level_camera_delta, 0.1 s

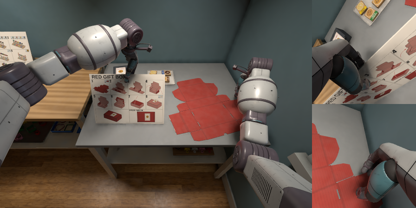R 520 632 673, -9 99 -14, 53 16 83, 44, tips 22 26 153, 30 90 155, 6 91 154. L -157 500 638, -31 83 -46, -2 -49 -87, 20, tips 21 -38 153, 30 -78 154, 6 -78 155. Base. Head 0 48. Camera 747, 0 74 67, 100 0 0

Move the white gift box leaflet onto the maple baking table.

R500500500500500500499t500500500i500500500m500500500 L500500500500500500497t500497500i500501500m500503500
